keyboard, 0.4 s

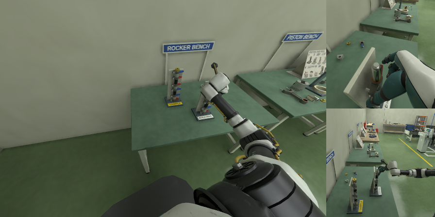R 355 439 612, -13 82 56, 97 -1 23, 66, tips 15 -9 124, 15 102 125, 7 43 70, -10 41 61, -22 40 55. Base. Head -26 44. Camera 703, 1 72 70, 100 -1 0

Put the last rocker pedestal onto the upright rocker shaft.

> d2 r5 s7 middle 0 0 1 ring 0 0 2 little 0 0 2
